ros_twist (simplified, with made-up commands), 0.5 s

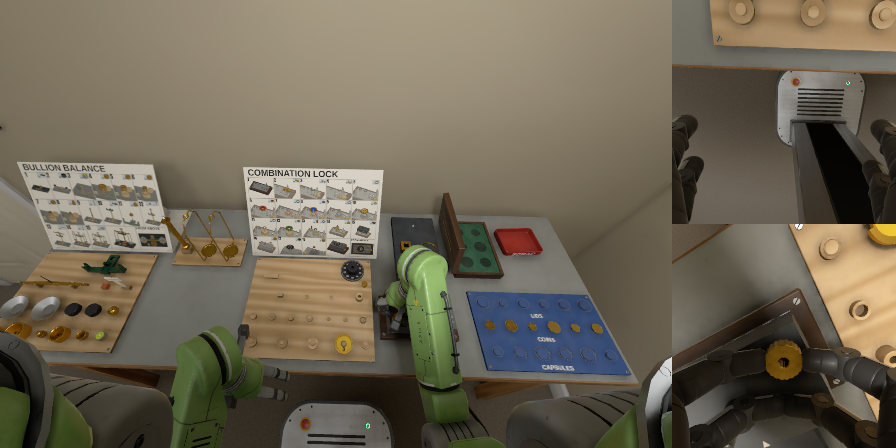R 372 -161 72, 0 0 -100, 45 89 0, 19, tips 18 -17 131, 18 18 130, -18 5 130, -18 -6 130. L 188 187 121, 0 0 -100, 0 -100 0, 126, tips 18 74 147, 18 -74 147, -18 -74 147, -18 74 147. Base. Camera 105 1 809, 61 2 -79, 2 -100 0

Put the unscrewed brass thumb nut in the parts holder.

right_twist: {linear: {x: -0.003, y: 0.034, z: -0.001}, angular: {x: -0.01, y: 0.00, z: 2.07}}
right_gripper: {position: 0.004}
right_thumb: {thumb_x: 0.000, thumb_y: 0.002, thumb_z: 0.000}
right_index: {index_x: 0.000, index_y: 0.000, index_z: 0.000}
right_middle: {middle_x: 0.000, middle_y: 0.000, middle_z: 0.000}
right_ring: {ring_x: 0.000, ring_y: 0.004, ring_z: 0.001}
left_twist: {linear: {x: 0.000, y: 0.000, z: 0.000}, angular: {x: 0.00, y: 0.00, z: 0.00}}
left_gripper: {position: 0.126}
left_thumb: {thumb_x: 0.000, thumb_y: 0.000, thumb_z: 0.000}
left_index: {index_x: 0.000, index_y: 0.000, index_z: 0.000}
left_middle: {middle_x: 0.000, middle_y: 0.000, middle_z: 0.000}
left_ring: {ring_x: 0.000, ring_y: 0.000, ring_z: 0.000}
cmd_vel: {linear: {x: 0.000, y: 0.000}, angular: {z: 0.000}}
